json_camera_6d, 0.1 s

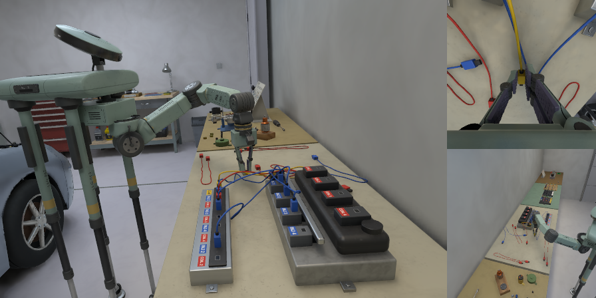R 83 71 1090, 8 95 30, -97 14 -21, 14. Base. Camera 447, -8 -95 -29
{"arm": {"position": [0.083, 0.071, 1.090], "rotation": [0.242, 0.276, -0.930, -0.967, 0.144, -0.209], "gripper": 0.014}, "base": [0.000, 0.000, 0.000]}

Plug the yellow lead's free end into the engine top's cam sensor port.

{"arm": {"position": [0.087, 0.042, 1.082], "rotation": [0.218, 0.113, -0.969, -0.969, 0.141, -0.201], "gripper": 0.000}, "base": [0.000, 0.000, 0.000]}
